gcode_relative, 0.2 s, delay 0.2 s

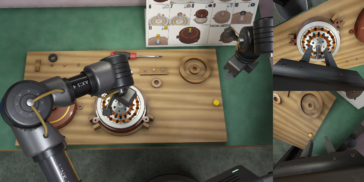R 466 -258 177, 0 0 -100, 46 -89 0, 38. L 495 128 111, 1 0 -100, 76 65 0, 40. Base. Camera 143 167 1088, 35 -10 -93, -27 -96 0

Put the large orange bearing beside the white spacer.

T2 G91 G1 X4.4 Y-11.2 Z16.1 A0.0 B0.2 C-8.4 S54.7
